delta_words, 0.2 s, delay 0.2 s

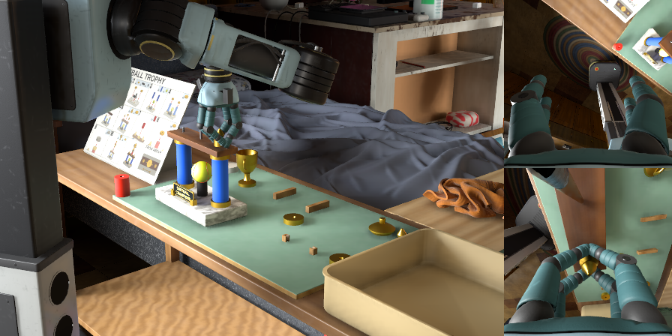R -74 459 1584, 0 100 0, 86 0 51, 0, tips 19 -2 128, 19 5 130, -19 6 131, -19 -1 126. L -488 210 1750, 0 100 0, 95 0 -32, 112, tips 19 66 131, 19 -66 131, -19 -66 131, -19 66 131. Base. Camera 654, 0 31 95, 100 0 0

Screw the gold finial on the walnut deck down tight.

R left 1 up 1 cw 60t499526481i500460463m500459462r500533472 L right 0 B500500500
